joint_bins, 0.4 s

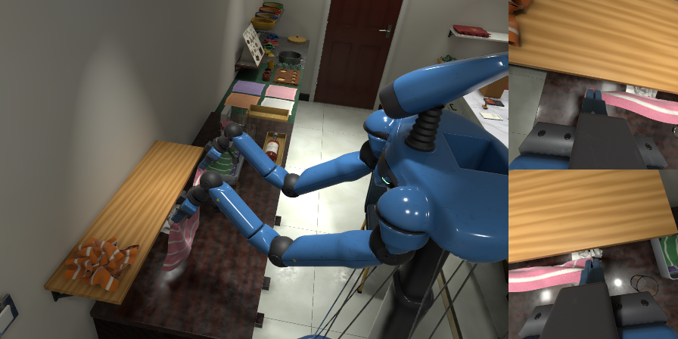R joints 14 43 85 8 -95 -11, 736 -346 306, 56 0 -83, 0 -100 0, 2. L joints -23 47 76 -13 -92 19, 737 -7 305, 56 0 -83, 0 -100 0, 2. Torso joints 789. Base. Camera 363 967 1247, 9 -82 -57, -98 -17 7

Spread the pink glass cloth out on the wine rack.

130 106 147 128 128 125 4 125 106 148 128 126 132 10 128 128 128 128
